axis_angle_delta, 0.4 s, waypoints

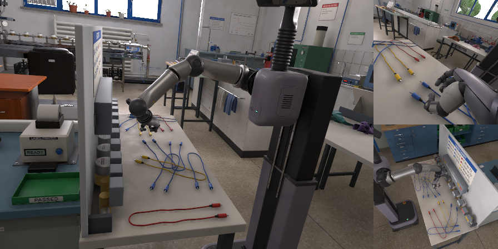R 517 -209 927, 15 -49 -86, -95 -31 1, 12, tips 14 22 90, 14 57 91, 5 37 62, -8 34 56. Base. Camera 676 892 1352, -28 -90 -32, -96 26 10

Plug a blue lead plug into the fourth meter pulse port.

position: 0.0 0.1 -4.0; rotation: -0.16 -0.08 -0.98 6.7; thumb: 0.0 0.0 0.0; index: 0.0 0.0 0.0; middle: 0.0 0.0 -0.1; ring: 0.0 0.0 0.0
base: 0.0 0.0 0.0
